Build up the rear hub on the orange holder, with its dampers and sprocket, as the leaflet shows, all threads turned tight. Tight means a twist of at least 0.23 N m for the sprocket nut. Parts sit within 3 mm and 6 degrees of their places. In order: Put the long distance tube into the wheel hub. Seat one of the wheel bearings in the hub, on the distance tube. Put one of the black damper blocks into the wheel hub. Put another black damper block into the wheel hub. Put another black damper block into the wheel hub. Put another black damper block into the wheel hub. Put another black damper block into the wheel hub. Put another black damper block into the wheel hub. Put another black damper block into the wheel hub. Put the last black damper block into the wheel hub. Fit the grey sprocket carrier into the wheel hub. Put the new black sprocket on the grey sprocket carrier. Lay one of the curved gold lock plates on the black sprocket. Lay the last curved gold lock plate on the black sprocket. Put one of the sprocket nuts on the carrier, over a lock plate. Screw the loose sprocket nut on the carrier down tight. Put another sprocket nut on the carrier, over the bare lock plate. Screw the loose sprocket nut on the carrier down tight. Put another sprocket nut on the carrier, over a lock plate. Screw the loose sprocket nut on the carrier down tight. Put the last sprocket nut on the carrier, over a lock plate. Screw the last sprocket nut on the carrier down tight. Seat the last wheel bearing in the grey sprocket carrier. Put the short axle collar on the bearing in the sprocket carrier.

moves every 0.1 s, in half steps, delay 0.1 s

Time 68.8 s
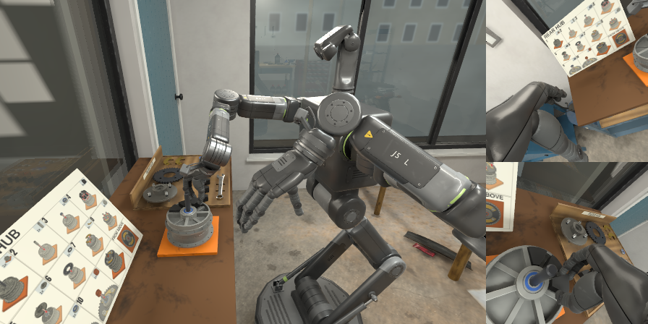C526 R459626439500600500426500567026t515524624i524565626m506565626r490542556l478542551e483560499 L514581356500600500597500524096t515512623i521394624m504394625r487393622l472396602e598569329

Rt500499500i500503500m500503500
Rt500498500i500503500m500503500
Rt500496500i500507500m500506500r500500503l500499501
Rt500498500i500507500r500499504l501498505
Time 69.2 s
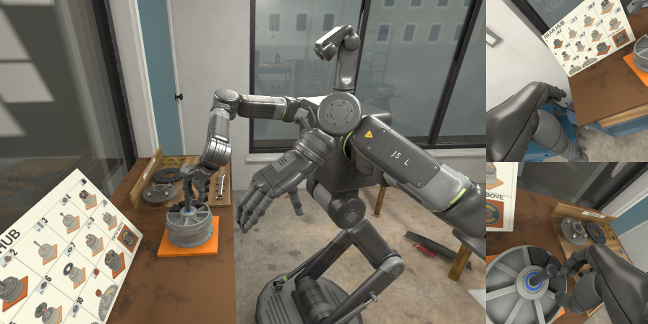C526 R459626439500600500426500567032t515522624i524568625m506570625r490542557l478541551e483560499 L514581356500600500597500524096t515512623i521394624m504394625r487393622l472396602e598569329

Ri500507500m500503500r500498507l500499504
Ri500506500l500499503
Rr500500504l500500502
Rr500500502
